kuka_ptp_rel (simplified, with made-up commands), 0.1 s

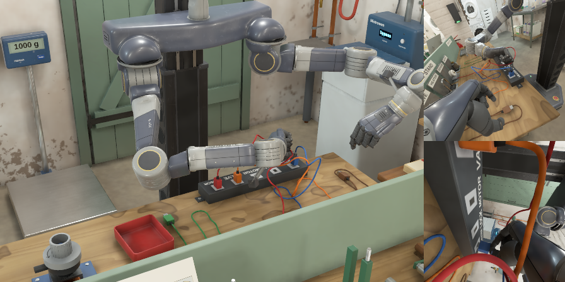R joints 12 62 -77 78 126 -75 -145, 342 156 76, -3 86 -50, -100 0 7, 0, tips 14 45 122, 17 56 124, 6 43 72, -10 40 64, -21 39 58. L joints 55 88 -80 59 124 -108 -71, 452 314 127, -32 -1 -95, 1 100 -1, 25, tips 15 -19 124, 15 -74 126, 6 -44 74, -10 -40 66, -21 -39 59. Torso joints 470. Base. Camera 1516 -717 900, -78 40 -48, 46 89 0

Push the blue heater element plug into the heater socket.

R: PTP_REL {A1 -0.07, A2 -0.27, A3 -0.01, A4 -0.54, A5 -0.11, A6 -0.24, A7 -0.49}
R: SET_thumb({thumb_x -0.2, thumb_y -2.8, thumb_z 1.4})
R: SET_index({index_x -0.1, index_y 2.0, index_z 1.5})
L: PTP_REL {A1 -0.10, A2 -0.01, A3 -0.02, A4 -0.21, A5 -0.02, A6 -0.06, A7 -0.10}
L: GRIP(25.0)
